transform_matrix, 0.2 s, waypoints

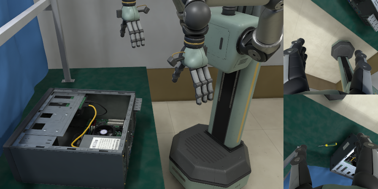R 549 -108 326, 0 0 -100, 0 100 0, 126, tips 0 -75 145, 23 74 147, 0 74 147, -23 74 147. L 569 327 290, 0 0 -100, 0 -100 0, 126, tips 0 76 145, 23 -74 147, 0 -74 147, -23 -74 147. Camera 1072 860 705, -44 -73 -52, -86 52 0
right matrix: -1.000 0.001 -0.002 0.549 0.001 1.000 -0.001 -0.108 0.002 -0.001 -1.000 0.326; gripper: 0.126; thumb: 0.000 -0.075 0.145; index: 0.023 0.074 0.147; middle: 0.000 0.074 0.147; ring: -0.023 0.074 0.147
left matrix: 1.000 -0.001 -0.002 0.569 -0.001 -1.000 -0.002 0.327 -0.002 0.002 -1.000 0.290; gripper: 0.126; thumb: 0.000 0.076 0.145; index: 0.023 -0.074 0.147; middle: 0.000 -0.074 0.147; ring: -0.023 -0.074 0.147

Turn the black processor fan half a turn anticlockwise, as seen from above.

right matrix: -1.000 0.001 -0.001 0.549 0.001 1.000 -0.001 -0.108 0.001 -0.001 -1.000 0.347
left matrix: 1.000 -0.001 -0.001 0.568 -0.001 -1.000 -0.001 0.327 -0.001 0.001 -1.000 0.311
